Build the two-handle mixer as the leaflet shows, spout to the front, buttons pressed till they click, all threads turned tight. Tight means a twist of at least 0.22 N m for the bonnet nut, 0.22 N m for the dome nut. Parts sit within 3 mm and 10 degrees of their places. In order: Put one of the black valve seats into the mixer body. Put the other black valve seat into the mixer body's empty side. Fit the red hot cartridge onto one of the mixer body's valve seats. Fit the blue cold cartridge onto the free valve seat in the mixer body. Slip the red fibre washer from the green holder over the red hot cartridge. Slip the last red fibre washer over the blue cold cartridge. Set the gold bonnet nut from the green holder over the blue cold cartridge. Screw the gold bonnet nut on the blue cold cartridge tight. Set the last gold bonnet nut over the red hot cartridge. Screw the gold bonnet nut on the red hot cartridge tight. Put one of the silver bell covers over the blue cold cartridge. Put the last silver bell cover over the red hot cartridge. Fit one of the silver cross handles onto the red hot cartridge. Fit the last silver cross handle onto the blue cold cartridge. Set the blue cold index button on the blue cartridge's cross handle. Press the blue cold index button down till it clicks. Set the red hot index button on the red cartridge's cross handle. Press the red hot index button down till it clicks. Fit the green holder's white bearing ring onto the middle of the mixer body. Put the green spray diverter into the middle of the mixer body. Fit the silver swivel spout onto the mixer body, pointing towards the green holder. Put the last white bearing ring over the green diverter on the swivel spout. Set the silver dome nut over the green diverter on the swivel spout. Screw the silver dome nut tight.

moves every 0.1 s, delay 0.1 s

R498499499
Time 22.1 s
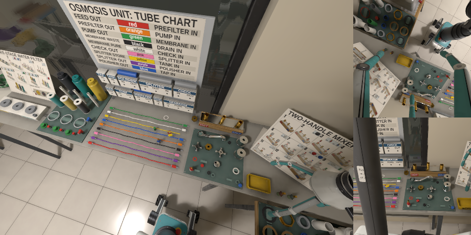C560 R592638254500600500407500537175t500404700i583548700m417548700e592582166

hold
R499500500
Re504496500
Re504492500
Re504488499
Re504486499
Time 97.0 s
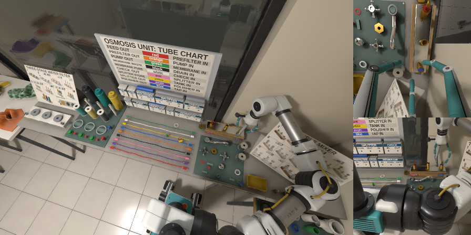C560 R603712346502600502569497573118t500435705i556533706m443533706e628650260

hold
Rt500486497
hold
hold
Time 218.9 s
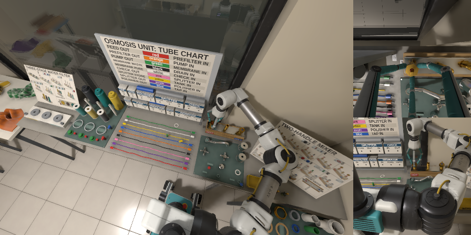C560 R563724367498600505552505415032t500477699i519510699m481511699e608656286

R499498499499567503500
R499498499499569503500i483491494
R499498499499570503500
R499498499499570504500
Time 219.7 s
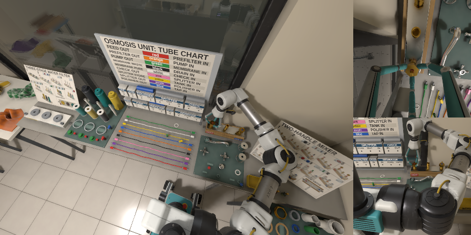C560 R563724367498600505421502438031t500479699i518511699m480512700e608657286

R498498500499571503500
R498498500499570504500e500499500
R499498500500570504500
R499498499500570504500
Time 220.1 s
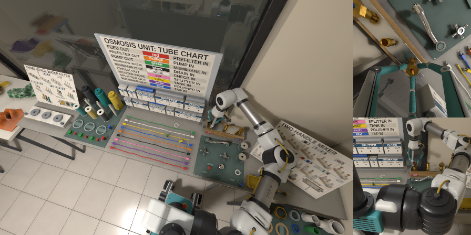C560 R563724367498600505402497522031t500479698i520510699m482512700e608657286

R499498499500567503500i482490494m515488494
R499498499499549502500
hold
R499498500500511501500
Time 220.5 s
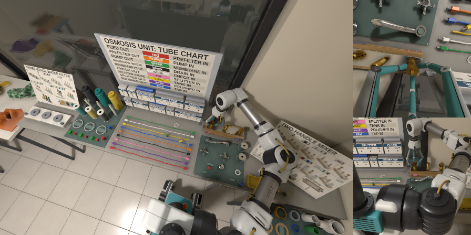C560 R563723367499600505426496567031t500479698i519511699m481512700e608657286

hold
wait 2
Rt500506498i491495497m508494497
Rt500501500i499500500m500501500
R499498499500495499500t500499500i501501500m499501500
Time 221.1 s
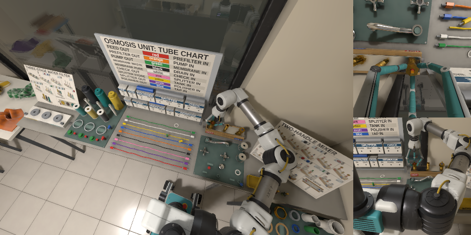C560 R563723367498600505427495568033t500477699i521511700m481513700e608657286

R499499499500486499500t500499500i501501500m498501500
R498499499501468498500t500498500i501501500
R498500499501452498500t500497500i502501500m498501500
R499499499501440497500t500496500i504502500m496502500
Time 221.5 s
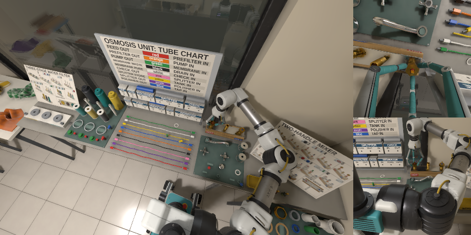C560 R563723367498600505411496545037t500475699i522512700m479513700e608657286

R499499499501435496500
R499499499501434496500t500498501
R498499499501433496500m499500500
R498499499501433497500t500499501
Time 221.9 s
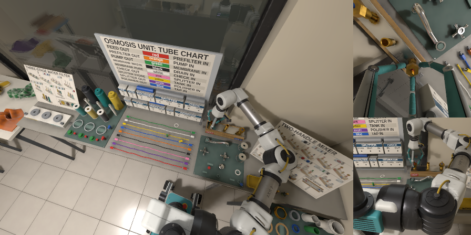C560 R563723367499600505406500465044t500472700i525514700m476515700e608657286

R499499499501433497500
R499499500501433497500
R499499499501433496500
R499499499501433496500
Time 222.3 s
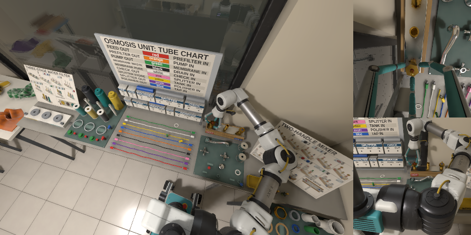C560 R563724367498600505455504411045t500471700i525514700m476515700e608657286

R498499499501436496500
R499498499501454498500
R499498500501474499500
hold
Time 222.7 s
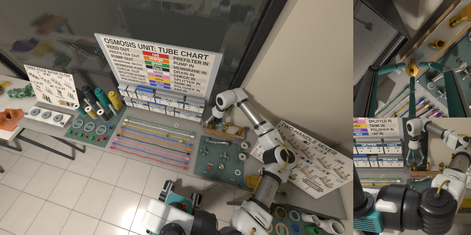C560 R563723367498600505501505400045t500471700i525514700m475515700e608657286

Rt500503500i497499500m503498500
R498499499t500506500i492496500m504497500
Ri495497500m504497500
Rt500506500i495497500m504497500
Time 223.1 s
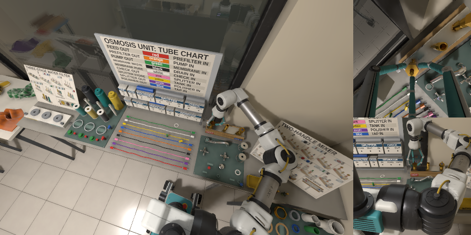C560 R563723367498600505504505400035t500476700i520511700m479512700e608657286

Rt500505500i499499500m505497500
Rt500503499i496498499m503498499
Rt500508497i490494496m509495496
Rt500512495i483490494m515491494
R499499499500503500500t500510497i487492496m512493496
R499499499500520501500
R499498499499540502500
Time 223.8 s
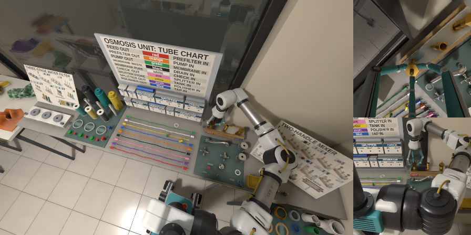C560 R563724367498600505502505400030t500478699i519510699m481511699e608657286

R499498499499555503500t500510497
R499499499499562503500i486493496m512492496
R499499499499565503500t500511497
R499498499499566503500i485493495
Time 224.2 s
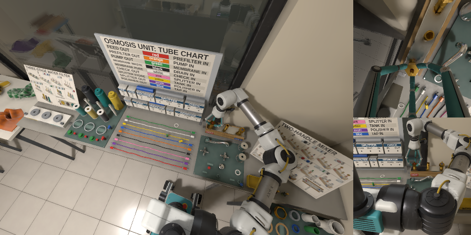C560 R563724367498600505446503416030t500479699i519510699m481512699e608657286

R499498499499566503500m513491495e499498501
R499498500499566503500m514491495
R499498500499565503500t500511497i485491495
R499498499499565503500m515490495
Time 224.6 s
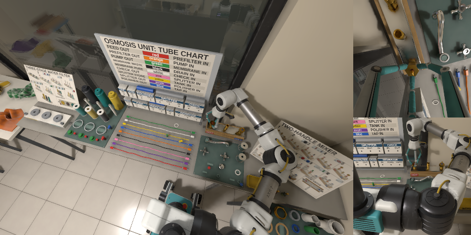C560 R563724367499600505404500474030t500479699i518511699m481512699e608657286

R499498499499566504500t500511497
R499498499500566504500i483491494
R499498499500566503500
R499498500499562503500t500512497m516489494
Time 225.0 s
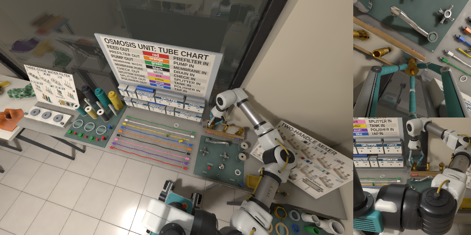C560 R563724367498600505411496545030t500479699i518511699m481512699e609657286

R499498500499545502500i482490494
R499498500500526502500i481490493m517488493
hold
hold
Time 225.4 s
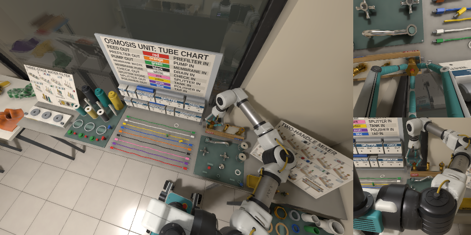C560 R563724367499600505442495582030t500479699i519511700m482512699e608658286

hold
hold
R499498499500501500500t500506498i490495497m508494497
Rt500501500i500500501m500500501
R499499499500495499500t500499500i501500500m499500500
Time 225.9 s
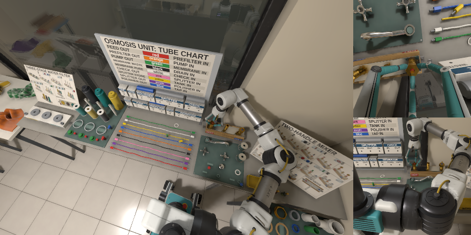C560 R563724367498600505443495582031t500479699i520511700m481512700e608658286

R498499499501485499500t500498500i501501500m499500500
R498500499501467498500t500498500i501501499m498501499
R498499499501451498500t500497500i502501499m498501499
R499499499501439497500t500495500i504502499m496502499
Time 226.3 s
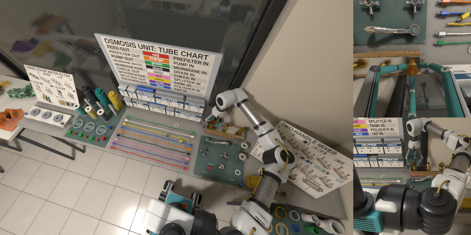C560 R563724367499600505422496563036t500476699i521513700m479513699e608658286

R499499500501434497500t500495500i504502500m496502500
R499499500501432496500
R499499499501432496500
R498499499501432496500t500500501
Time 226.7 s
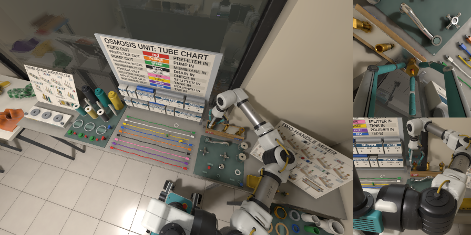C560 R563724367498600505400499493045t500471699i525514700m475515699e608658286

R498499499501432496500
R499499499501432496500
R499499499501432496500m500499500
R499499499501432497500
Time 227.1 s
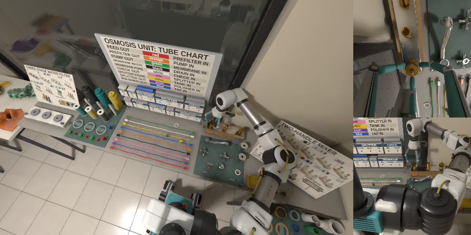C560 R563724367499600505440503420045t500471700i525514700m475515699e608657286

R499499499501432497500
R499499500501432497500
R499499500501432496500
R498498500502432496500
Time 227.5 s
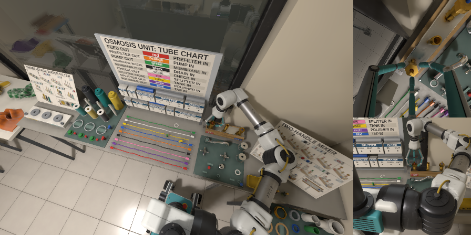C560 R563724367498600505511505401045t500471700i525514700m475514699e608657286

R498498499502435496500
R498499499501453498500
R499499499
R499499499500490500500
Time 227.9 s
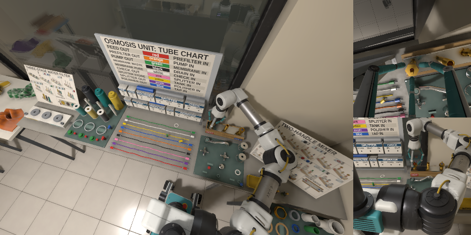C560 R563724367498600505558505418045t500471700i525514700m475514699e608657286

Rt500503500i497498500m502499500
Rt500506500i492496500m507496500
Ri495497500m509495500
Rt500506500i495497500m504498500
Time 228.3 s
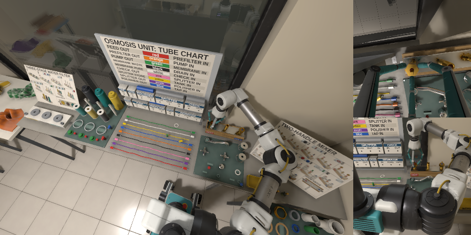C560 R563724367498600505559505419034t500476700i520512700m480511699e609657286

Rt500501500i499499500
Rt500506498i492495497m506497498
Rt500511496i486492495m513492495
hold
R499499499500503500500m512493496
R499499499500522501500t500509498
R499499499499543502500
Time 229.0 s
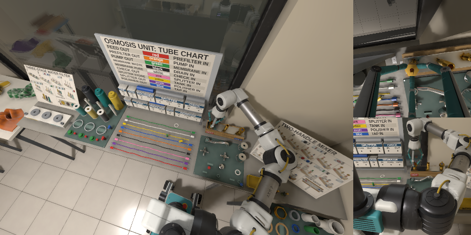C560 R563724367498600505554505416030t500478699i519511699m482511699e609657286

R499498499499560503500e499498502
R499498500499567503500
R499498500499569503500
R499498499499570503500
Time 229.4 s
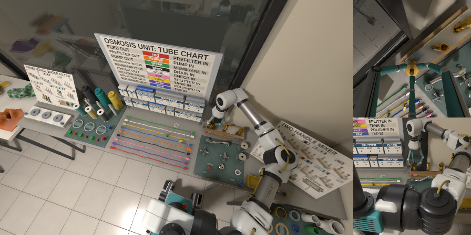C560 R563724367499600505478505403030t500478699i518511699m482511699e609656286

R499498499499570504500
R499499499499570504500
R499498499499570504500
R499498499499570503500
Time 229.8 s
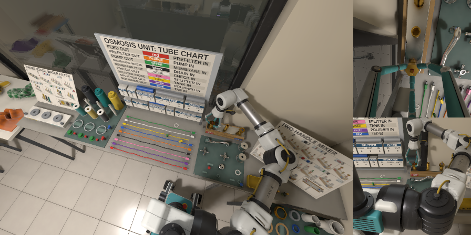C560 R563724367498600505421502438030t500478699i518511699m481511699e609657286

R499499499499570503500
R499499499499570504500
R499499499499570504500
R499498499499571504500i487494497m512491496
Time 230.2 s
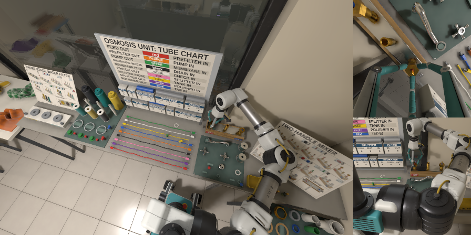C560 R563724367499600505401498512030t500479699i518511699m481511699e609657286

R499498499499571504500
R499498499499567503500
R499499499499548503500
R499499500500527501500
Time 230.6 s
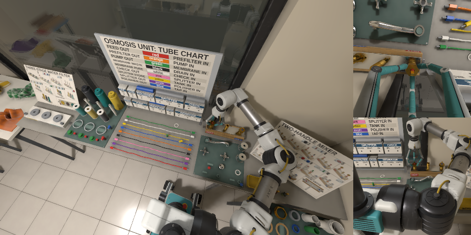C560 R563724367499600505434496575030t500479699i518512700m481511699e608658286

hold
hold
Rt500507498i486492495
R499498499
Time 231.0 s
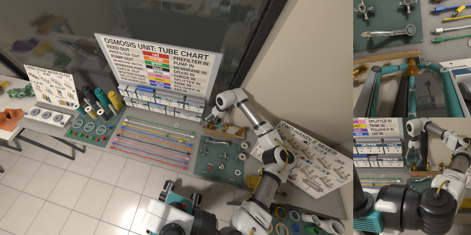C560 R563724367499600505441495581030t500479699i518512700m481511699e608658286

hold
R499498499500501500500t500504499i493496498m506496498
R499498499500502500500t500501500i500500501m501500500
R499499499500498500500t500499500i501501500m499500500
R498499499501491500500t500498500i501501500m498500500
R498500500501477499500t500497500i501501499m498500500
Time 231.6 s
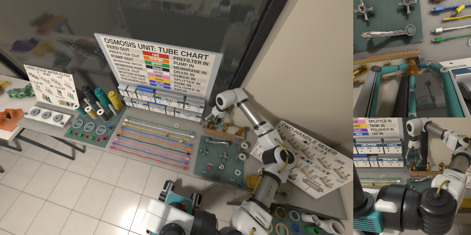C560 R563724367499600505440495580034t500477699i520513700m480512700e608658286

R498500500501459498500t500497500i502501500m498501500
R498499499501444497500t500495500i505502499m496503499
R498499499501436497500m496502500
R499498499501433496500
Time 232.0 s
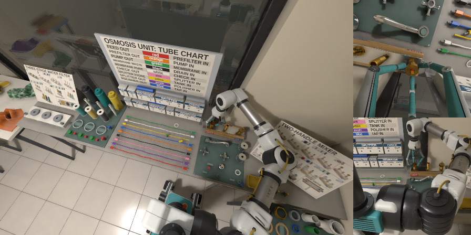C560 R563724367498600505408496538043t500472699i524515699m476514699e608658286

R499499499501433496500i501500500
R499499500501432496500e499496501
R498499499501432496500
R499498500501432496500
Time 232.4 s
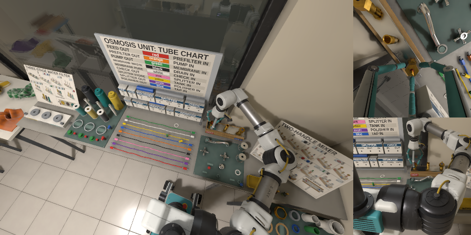C560 R563724367498600505407500464045t500472699i525515699m475514700e608657286

R499499499501432496500
R499499499501432497500
R499499499501432497500
R499499499501432497500
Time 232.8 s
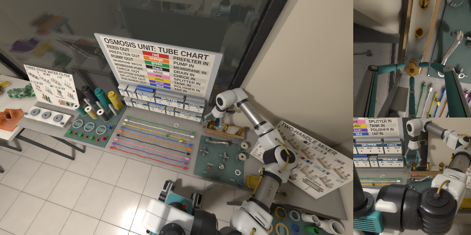C560 R563724367498600505466504406045t500472699i525515699m475514700e608657286

R499499499501432496500
R498499499501432496500
R498499500501432496500
R498498500501444497500
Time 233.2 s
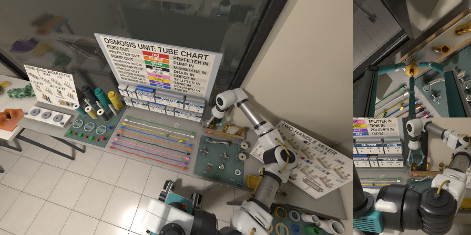C560 R563724367499600505540505408045t500472699i525515699m475514700e608657286

R499498500501464498500
R499499499
R499499499
Rt500505501i495497500m505497500
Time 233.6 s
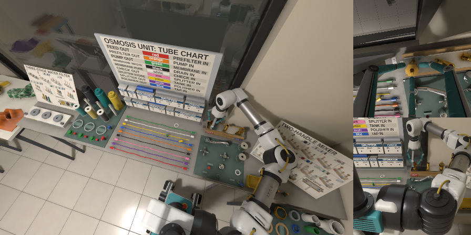C560 R563724367499600505559505420045t500472699i525515699m475514700e608656286

Rt500510501i491494500m509495500
R499499499500500500500t500503499i495497499m506497498
Rt500502500i499500500m502499500
Rt500506498i495497498m505497498
Rt500512498i489493497m511493497
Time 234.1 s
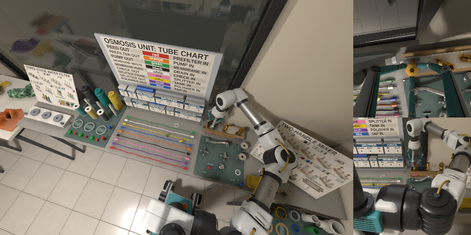C560 R563724367499600505559505420031t500478700i519511699m481511699e608657286

Rt500516495i482490494m518490494
Rt500516495i482490494m518490494
R499498499500512501500
R499498499500532502500
R499498499499552503500m517489494
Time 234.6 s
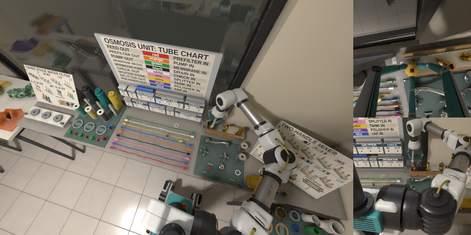C560 R563724367498600505550505413030t500479699i519511699m482511699e609657286

R499498499499564503500
R499498499499568503500
R499498499499570503500
R499498499499570503500
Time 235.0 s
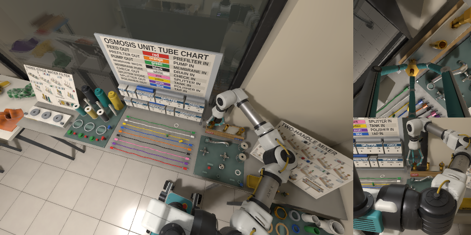C560 R563724367499600505479505402030t500479699i519510699m482511699e609657286

R499498499499570504500
R499498499499570504500e500499500
R499498498499571504500i480494494m514485494
R499499499500485499500t500515496i478497494m511482494
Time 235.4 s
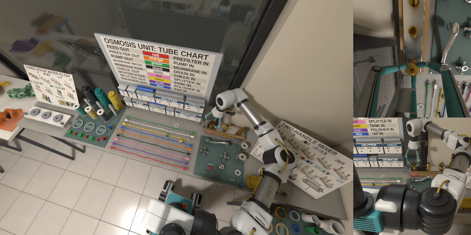C560 R563724367498600505412501452031t500479699i522505699m486516699e608657286

Ri477500494m509479494
Ri476501494m508477494
hold
Ri483495495m516484493
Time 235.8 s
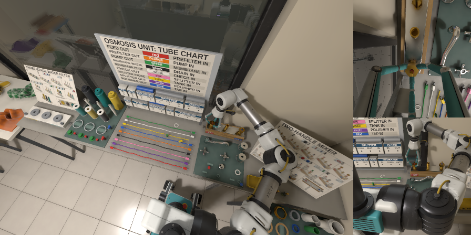C560 R563724367499600505438503422030t500479699i515512699m478510700e608657286

Rt500520494i478489492m527481489
Rt500527490i470483486m537477483
Ri469482486
R497498500501501500500t500527490
R498498499501505500500
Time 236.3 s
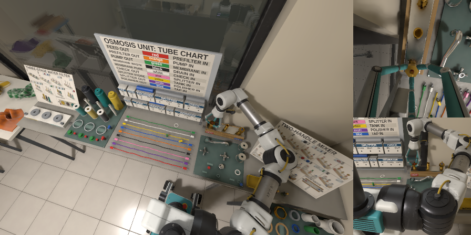C560 R563724367499600505438503421029t500480699i515511698m479510700e608657286

R498498499500513501500
R498498499500520501500
R498498500500525501500
R498498499500527501500
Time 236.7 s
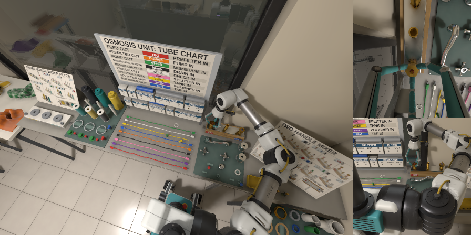C560 R563724367499600505423502436029t500480699i519508699m483513700e608657286

R499498499500528501500i465486485m532473483
R499499498500526501500i462488484m529471483
R500499498500521501500i460491484m527468483
R500498497500516501500i459493484m525467483
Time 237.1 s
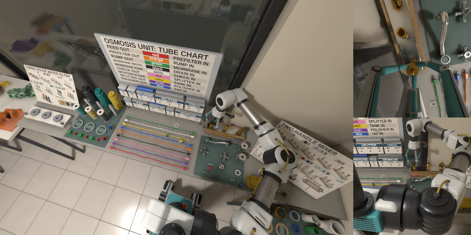C560 R563724367499600506409501458029t500479699i521506699m486515699e609657286

R499498499500496500500i458494484m525466483
Ri458495484m524465483
hold
Ri458495484m524464483
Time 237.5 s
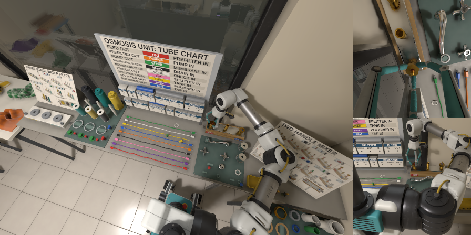C560 R563724367499600505412501452029t500480699i520507699m484514699e608657286

hold
R499498499500498500500t500517495i475496492m519483492
R499498499501492499500t500503499i496499499m503496499
R499498499501489499500t500499500i501500500m499500500
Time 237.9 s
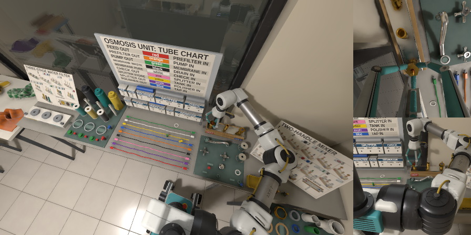C560 R563724367499600505415502447031t500479699i521508699m483515700e608657286

R499499499501490499500t500498500i501500500m499500500
Rt500498500i501501500m499501500
R499499500t500498500i502501500m499501500
Rt500495500i504504500m494502499
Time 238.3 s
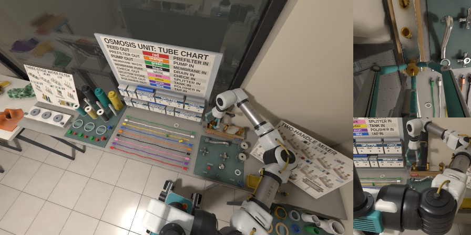C560 R563724367499600506419502442036t500476699i523509699m481516700e609657286

Ri503504500m494500499
Ri502504500m495499500
Rt500498500i500502500m498498500
hold
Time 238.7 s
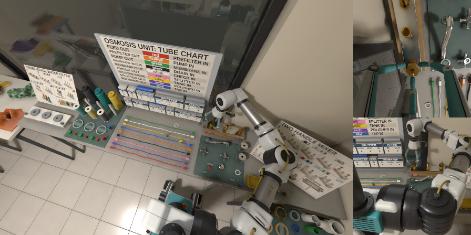C560 R563724368499600506419502442045t500471699i525514699m475515699e608657286

hold
hold
R498499499i500501500
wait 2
R498488500
R499477499
R500468498
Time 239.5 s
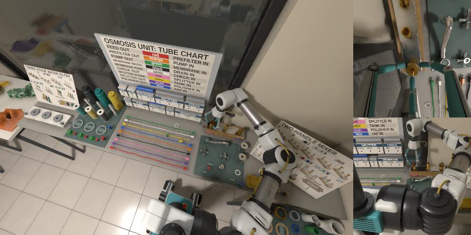C560 R563721368499600506419502442045t500471699i525515699m475515699e608656286

R504468495499501500500
R516474486
R530482475498501500500
R543489465499501499500
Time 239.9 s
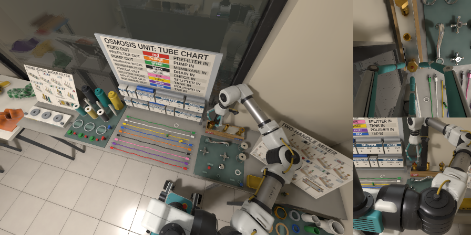C560 R570712362499600505418502442045t500471699i525515699m475515699e612652283

R550495459498501499500
R552500457
R553503457498502500500t500497500i503502500m497501500
R553506457498502500500t500492500i507504500m492504500
